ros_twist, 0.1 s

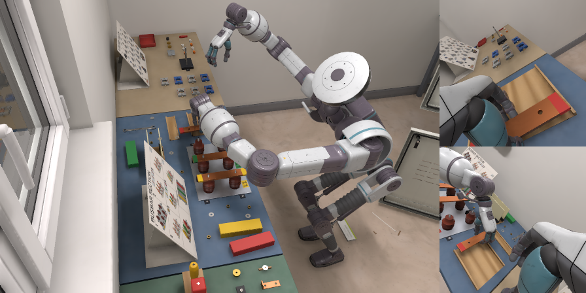R 600 -477 301, 0 0 -100, 91 42 0, 52, tips 21 22 153, 30 94 155, 6 94 154. L 748 -266 53, 0 1 -100, -8 100 1, 34, tips 22 -30 153, 30 -84 155, 6 -84 154. Base. Camera 988 1241 1262, -17 -73 -66, -98 21 2

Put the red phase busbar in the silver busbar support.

right_twist: {linear: {x: 0.000, y: 0.000, z: 0.000}, angular: {x: 0.00, y: 0.00, z: 0.00}}
right_gripper: {position: 0.052}
right_thumb: {thumb_x: 0.000, thumb_y: 0.000, thumb_z: 0.000}
right_index: {index_x: 0.000, index_y: 0.000, index_z: 0.000}
right_middle: {middle_x: 0.000, middle_y: 0.000, middle_z: 0.000}
left_twist: {linear: {x: -0.006, y: 0.060, z: 0.089}, angular: {x: 0.00, y: 0.00, z: -0.09}}
left_gripper: {position: 0.019}
left_thumb: {thumb_x: 0.000, thumb_y: 0.000, thumb_z: 0.000}
left_index: {index_x: 0.000, index_y: 0.000, index_z: 0.000}
left_middle: {middle_x: 0.000, middle_y: 0.000, middle_z: 0.000}
cmd_vel: {linear: {x: 0.000, y: 0.000}, angular: {z: 0.00}}
